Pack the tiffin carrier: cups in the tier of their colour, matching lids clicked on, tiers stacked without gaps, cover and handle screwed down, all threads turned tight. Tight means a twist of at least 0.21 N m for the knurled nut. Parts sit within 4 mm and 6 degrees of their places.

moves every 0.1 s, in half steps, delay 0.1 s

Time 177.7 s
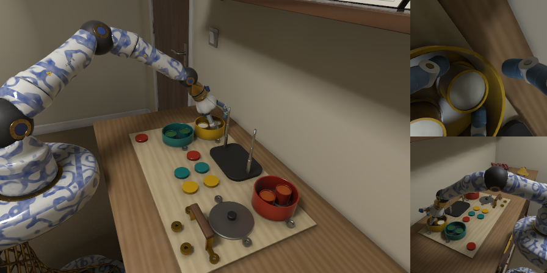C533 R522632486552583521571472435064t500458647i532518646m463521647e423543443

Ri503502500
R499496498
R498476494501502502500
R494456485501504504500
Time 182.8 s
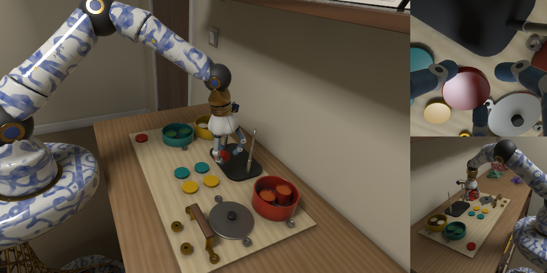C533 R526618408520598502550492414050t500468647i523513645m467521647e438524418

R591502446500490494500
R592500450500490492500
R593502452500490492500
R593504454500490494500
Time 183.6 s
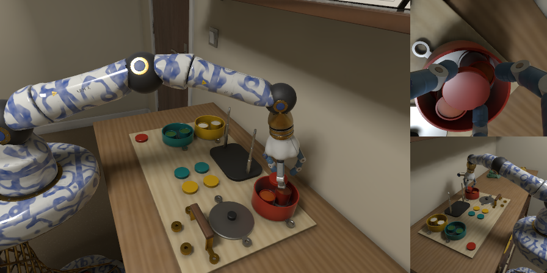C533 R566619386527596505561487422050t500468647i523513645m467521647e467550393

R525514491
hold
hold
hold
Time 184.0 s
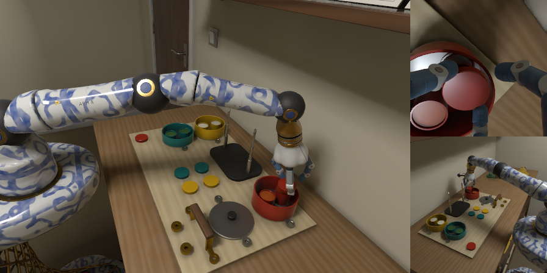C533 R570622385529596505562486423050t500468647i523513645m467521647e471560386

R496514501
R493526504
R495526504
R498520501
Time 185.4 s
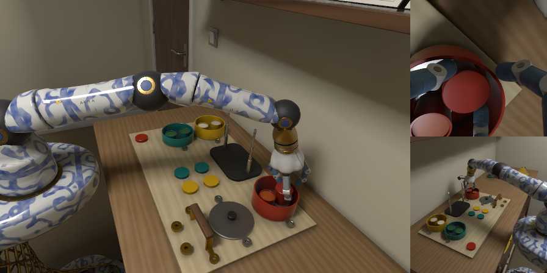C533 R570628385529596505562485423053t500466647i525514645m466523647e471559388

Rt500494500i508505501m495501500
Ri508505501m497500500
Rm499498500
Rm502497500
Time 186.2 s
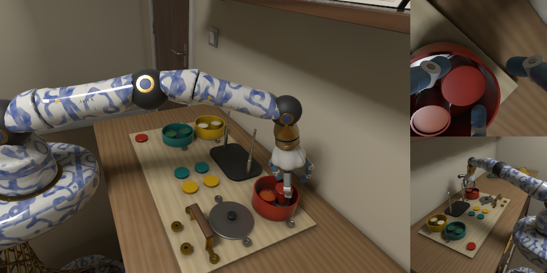C533 R570623385529596505562485423065t500460647i534520646m464521647e471558388

R508480483490496494500
R512492476483492490500
R513504472483492490500
R509510479485494492500
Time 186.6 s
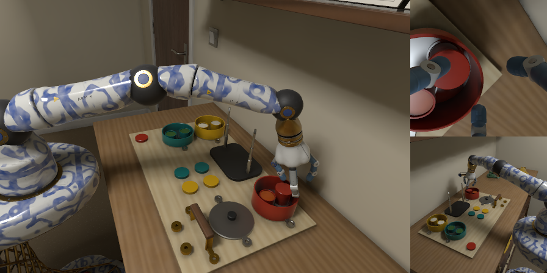C533 R572620380534594499564476427064t500460647i534520646m465520647e470556388

R505512488
R503510495
R501510498498500499500
R500508500
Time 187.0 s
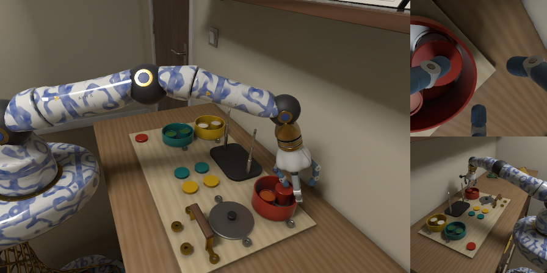C533 R573622377537593494565470430064t500460647i534520646m465520647e470556390

R498506501
R500508500
R502512499
R502516499
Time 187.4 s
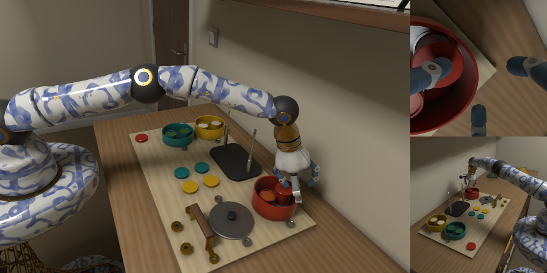C533 R573623378537593494565470430063t500462646i534520646m465520647e470556390

R501520498t500497501
R501524498t500496501
R503524497t500494502
Rt500492503
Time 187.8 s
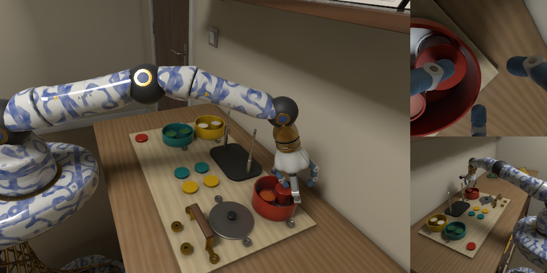C533 R572624378537593495565471430061t500465644i534520646m465520647e470556390

R505522495t500490503
Rt500489503
Rt500488504
R505510495t500485504i502501500m499501500
R503488495t500484504
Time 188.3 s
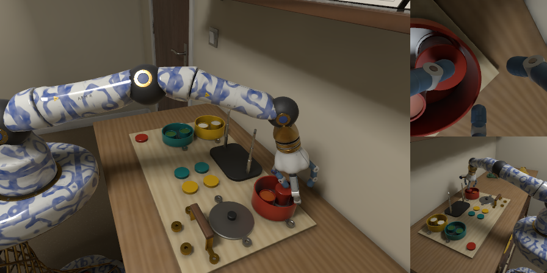C533 R572624378537593495565471430061t500465645i534520646m465520647e470556390

R482472503496494501500t500484503e485466527
R443464518495484505500t500489501m499500500
R412466526496478509500t500503499
R400480529497474513500t500509498
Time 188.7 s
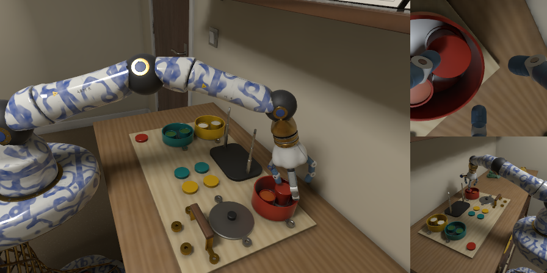C533 R567619379535594496569471434074t500448649i536521646m464521647e466548395

R398490530498472515500t500509498
R398494530498472515500
R398496530500472515500t500502500
R400498527500472515500t500501500
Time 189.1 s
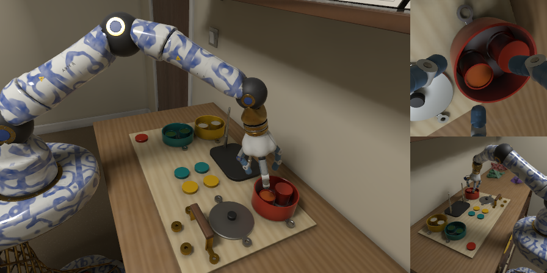C533 R545616385528596501583476450069t500457647i536521646m464521647e453529402

R400502527502472514500
R398506530502472514500
R400512529501472512500e453460503
R402520529503472512500
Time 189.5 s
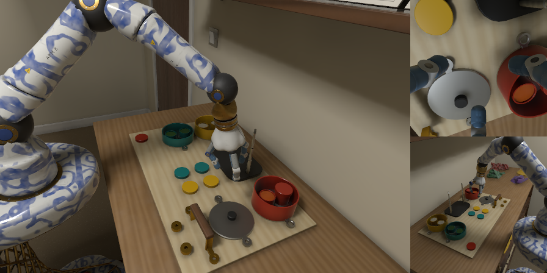C533 R523617391519598506594484469068t500458647i536521646m464521647e441517402

R410536527503474512500
R421554524503478510500
R443562518502484508500
R467556509502490506500
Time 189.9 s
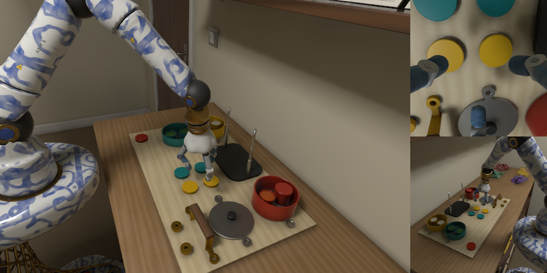C533 R503625397511599511599491487068t500458647i536521646m464521647e435511401

R486538504
R496516501
R500504500
hold
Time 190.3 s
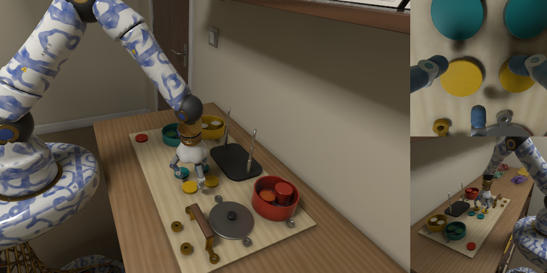C533 R499633398508599512599493491068t500458647i536521646m464521647e438513401

hold
hold
R499514498
R499530498500502500500
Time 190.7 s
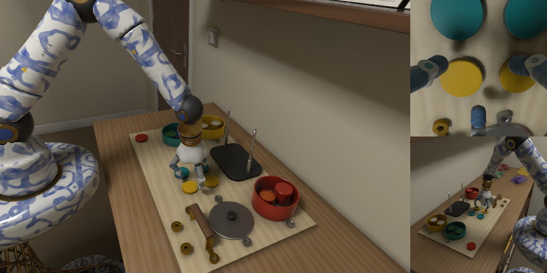C533 R499634398508599512599493491068t500458647i536521646m464521647e438514401

R500530500
R498522501
hold
R498504501
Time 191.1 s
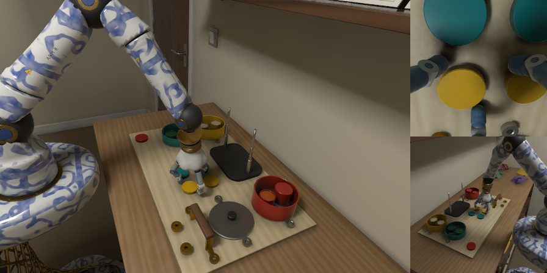C533 R499639398508599512599493490068t500458647i536521646m464521647e441516401

hold
R500502500
Rt500503500i498499500m502498500
Rt500509500i493496500m507496500
Rt500512500i490494500m510494500
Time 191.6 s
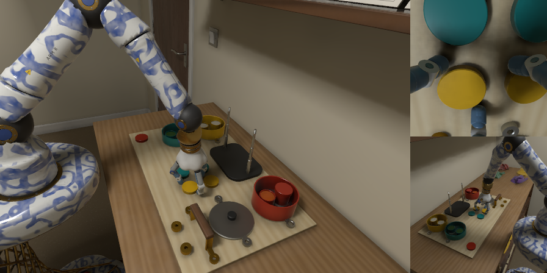C533 R499639398508599511599493490066t500459647i535521646m464521647e441516401

Rt500511500i490494500m510494500
Rt500501500i499500500m502499500
Rt500502498i499499499m505496498
R499500502
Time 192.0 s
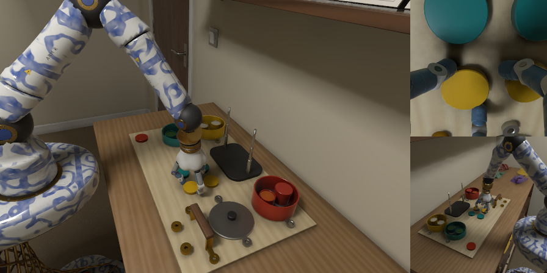C533 R499639398508599511599493490054t500466647i527516646m466520647e441516401

R499480504t500507498i496498499m509494498
R503456510t500507499
R508436531502502499500
R517430555501506498500e460484528
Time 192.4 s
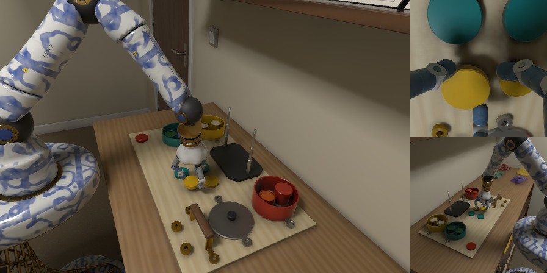C533 R499633400508599512599493490051t500466647i525514645m469521647e438514401

R523442577501508498500m505492499
R525460591501510498500
R528476596501510498500
R529484598501510498500
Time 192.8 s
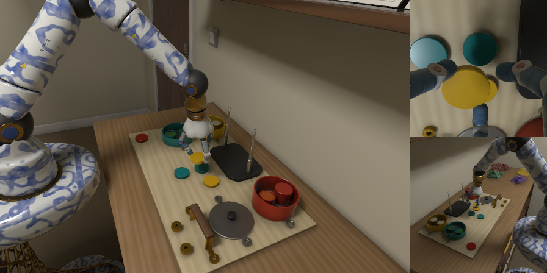C533 R504622417511599512598491484050t500466647i524514645m468521647e431512408

R527492600503510497500
R526498601503510497500
R527498600503510497500
R529500600503510497500
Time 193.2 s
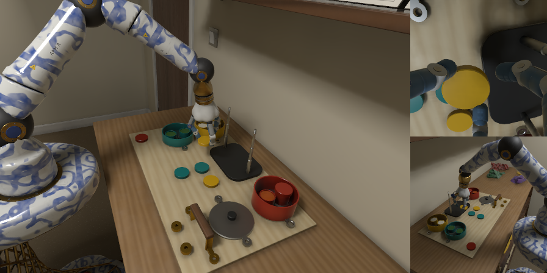C533 R510620439513598512597490476050t500466647i524514645m468521647e431519418

R527500600505510496500
R527500598505508496500
R527502598505508496500
R529504600505510496500
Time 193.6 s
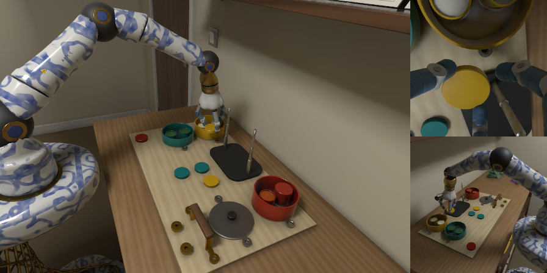C533 R516620461515598513594490469050t500466647i524514645m468521647e434529427

R531506599505510496500m505491498
R530510593505510496500
R522516573503508497500
R515518548503504497500
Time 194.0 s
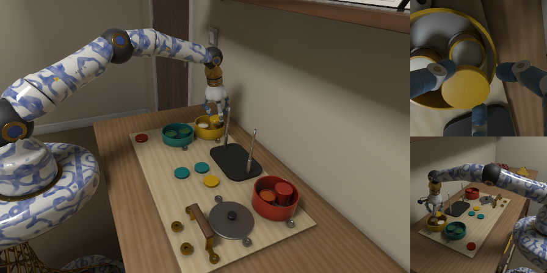C533 R522622482518597514592489461050t500466647i524514645m468520647e440546434

R508512523
hold
hold
hold
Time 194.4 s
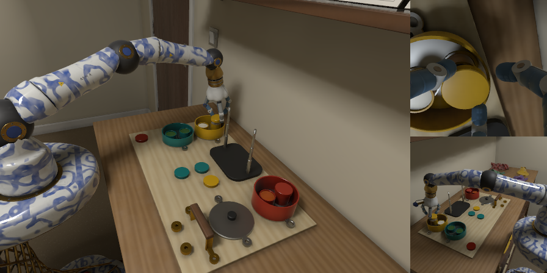C533 R523624487519597515591488460051t500466647i524514645m468520647e443554435

R498514501
R496528501
R496530501
R498522501
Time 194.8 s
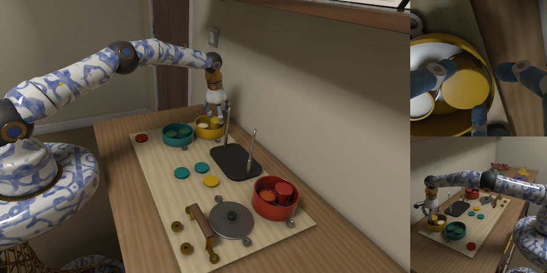C533 R522628487519597515591488460051t500466647i524514645m468520647e442554435

R499512498
hold
hold
R502502499
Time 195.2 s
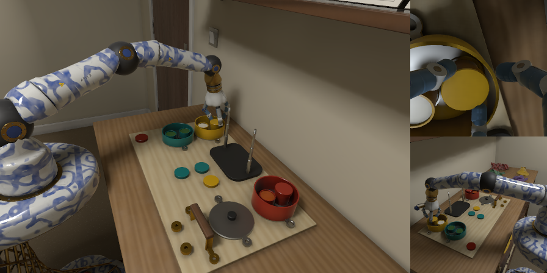C533 R522630487519597515591488460050t500466647i524514645m468520647e442555436

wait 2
Rt500505499m504494499
Rt500502500m502498500
Rt500499500m499500500
Rt500499500i501501500m499500500
Rt500498500i502501500m498501500
Rt500497500i503502500m498501500
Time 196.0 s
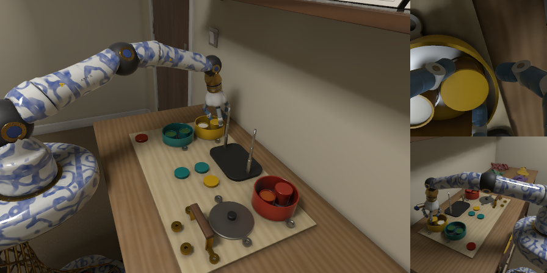C533 R522630487519597515591488460053t500465647i524514645m466521647e442555436

Rt500494500i507504501m495502500
Rt500493500i510505501m495502500
Rt500496500i509505501m497500500
Rm501499499
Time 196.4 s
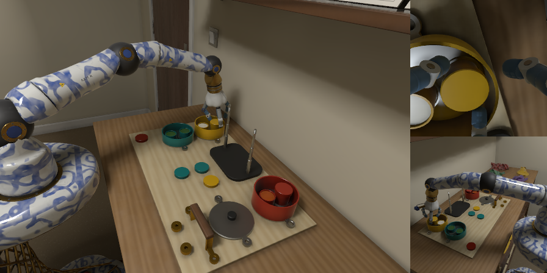C533 R522630487519597515591488460066t500458647i532519646m462523647e442555436

R500496500
R501478498
R505462495m501499500
R515466486499502496500
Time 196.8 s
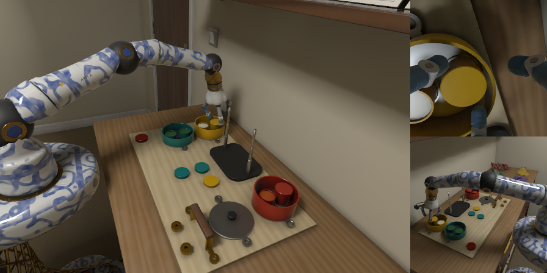C533 R523627487519597515591488460068t500458647i536521646m463522646e442554435

R525478479498502494500
R529498476498500492500
R527514476498500492500e502508501
R517516485
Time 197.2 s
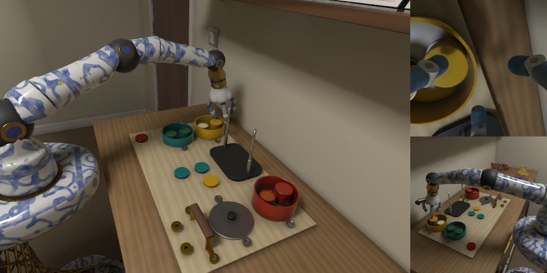C533 R528624482524596514590484460068t500458647i536521646m464521646e443552434

R505510495
R499506498
R500506500
R500508500
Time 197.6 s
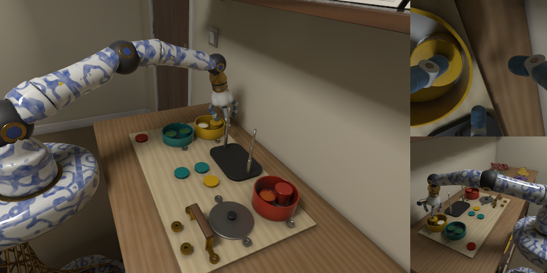C533 R529626481525596514590483460067t500458647i536521646m464521646e443554434

R500510500
R500514500t500499500
R502518499
R502522499t500498500
R502526499t500497501
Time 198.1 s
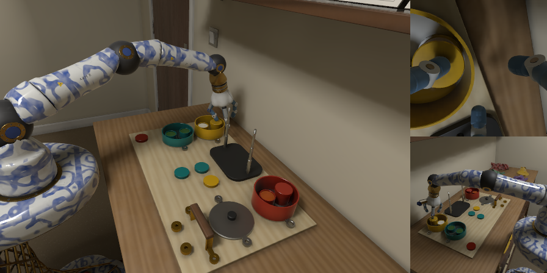C533 R529627481524596514590484460066t500460646i536521646m464521646e444554434

R504526499
Rt500495502
Rt500494502
Rt500493503
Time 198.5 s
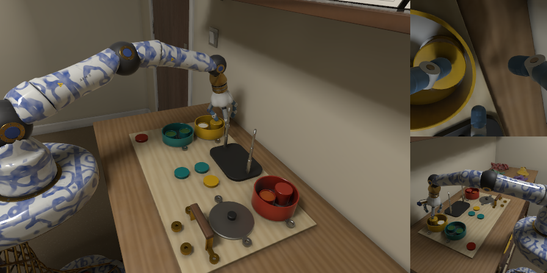C533 R529627481523596515590485460065t500461645i536521646m464521646e444554434

R504520499
R504502499t500492503
R499482498495498495500t500492503
R470474496495490497500
R437472490494480500500t500501500
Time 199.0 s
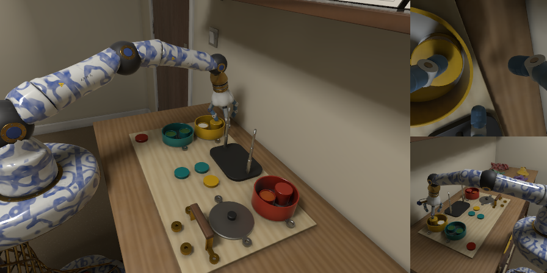C533 R529626481523596514590484460069t500455648i536521646m464521646e444553434

R413484486492472502500t500504499
R405494485493468504500
R398498484493468504500t500503499e435432499
R398498484493468504500e439440496
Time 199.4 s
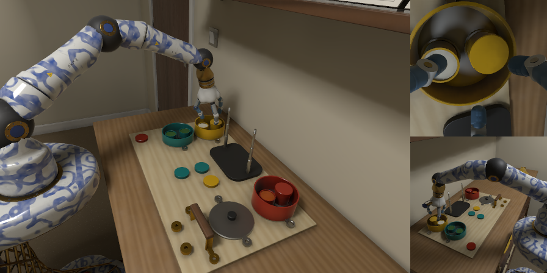C533 R512622478520597514596483479068t500457647i536521646m464521646e431536435

R399498486493466506500
R400498484493466506500
R400498484493466506500
R398500484493466506500
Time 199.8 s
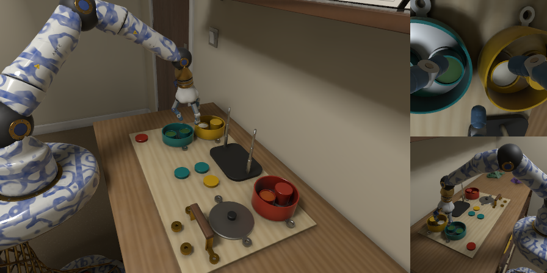C533 R490622475514598515599485504067t500458647i536521646m464521646e418523431

R399502486495466505500
R398504484496466507500
R398508484498466507500
R401514486497468505500
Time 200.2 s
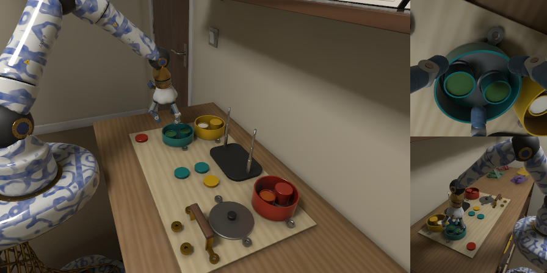C533 R468623471507599515595489530067t500458647i536521646m464521646e409513425

R405524487497468505500e473482487
R416536488499470504500e484492494
R444542491499480504500
R469540494499490504500
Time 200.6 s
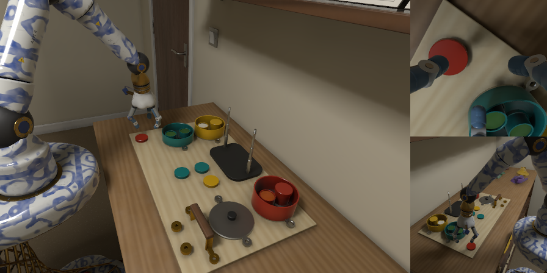C533 R447628468501599515585491552067t500458647i536521646m464521646e404508421

R487524499
hold
hold
hold
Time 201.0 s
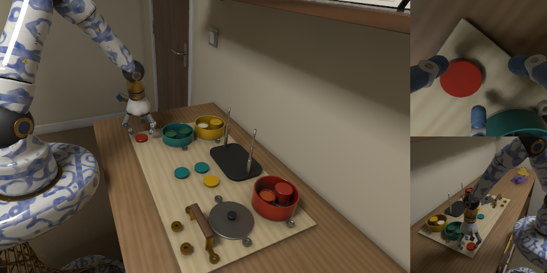C533 R443634467499599514583493555067t500458647i536521646m464521646e405510422

R499516498
R499530498
R502530499
R502522499
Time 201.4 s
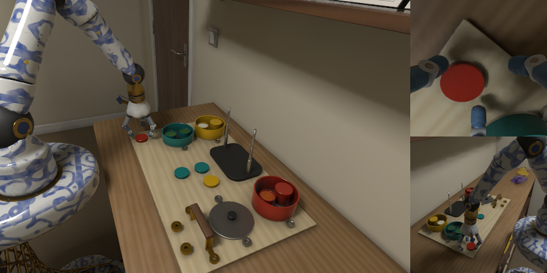C533 R443637467499599514583493555067t500458647i536521646m464521646e406511424

R500510500
hold
hold
Rt500506500i495497500m505497500
Rt500511500i491494500m509495500
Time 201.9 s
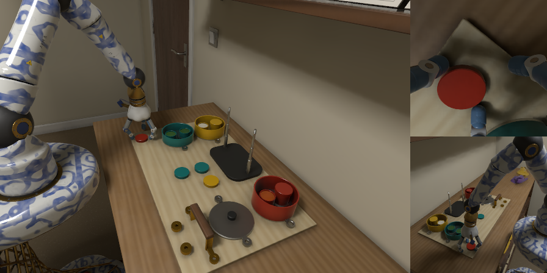C533 R443640467499599514583493555067t500458647i536521646m464521646e407513425

R500502500t500512500i490494500m510494500
Rt500504500i498499500m507496500
Rt500503499i499499499m503497499
Rt500503498i500500499m503496498
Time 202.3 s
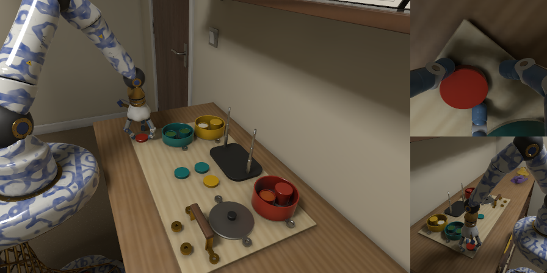C533 R443639467499599514583493555054t500464647i528516647m469519647e407513425

R500490500
R500466500t500506499i497499500m505496499
R507438494500496500500m504495499
R518418483499490498500
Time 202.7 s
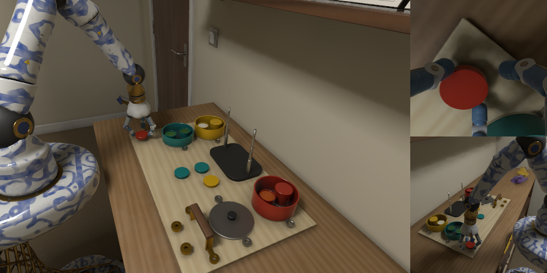C533 R443635467499599514583493556053t500465647i526515646m469520646e406511423

R539424467497484497500
R562452448497474497500
R578480435497466497500
R582494430496462495500e539500483
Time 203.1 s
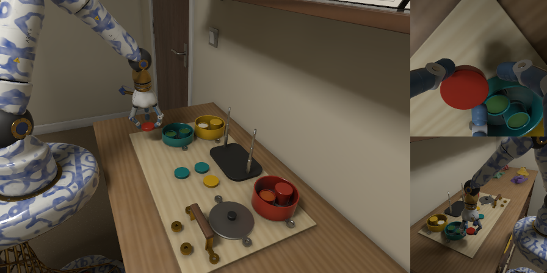C533 R453621458499599513573491568052t500465647i525515646m469520646e406505413

R580498428496462495500e538506487
R580500428496464495500
R580500428496464495500
R580500430496464495500
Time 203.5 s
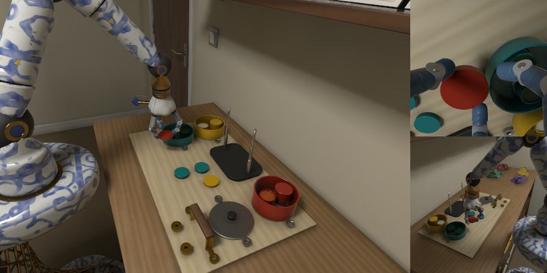C533 R471621443499599511550491586051t500465647i525515646m469520646e415505409

R578502431495464497500
R580500430497462497500
R580500428496462495500
R578500429496464495500
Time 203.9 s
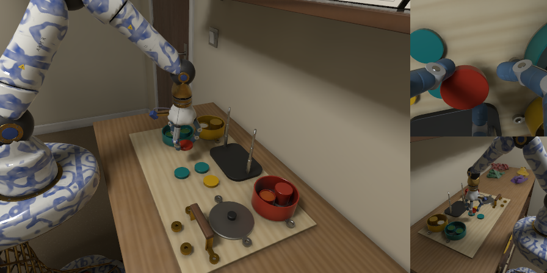C533 R489621427499600509524492597051t500465647i525515646m469520646e427508405

R580500430497464497500
R580500430497464497500
R578500431497464497500e550530480
R578500431497464497500m503493499
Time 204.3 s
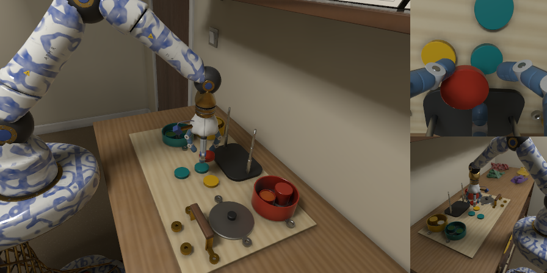C533 R507621412499600506496494600051t500465647i525515646m469520646e438513399

R578502431497464497500
R580502428497462497500
R580500430497462497500
R580500430497464497500
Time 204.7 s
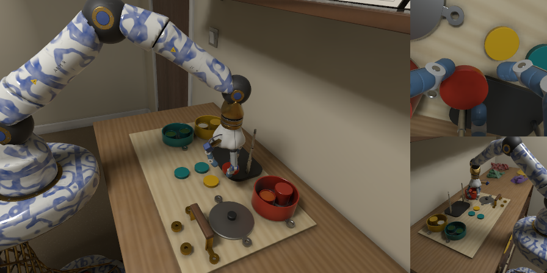C533 R524621396499600504467496594052t500465647i525515646m468519647e451522393

R580500430497464497500
R580502430497464497500
R569506440497470497500
R550512455499478496500
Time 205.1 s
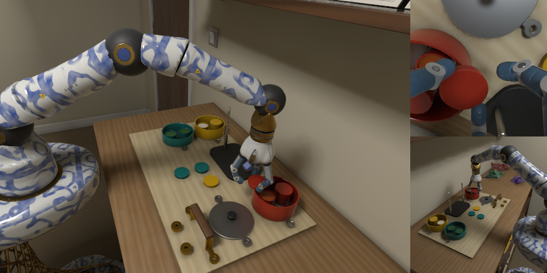C533 R542622381499600501443499582052t500465647i525515646m468519647e463536383

R530512475499486498500
R514506490
R504500499499498498500
hold
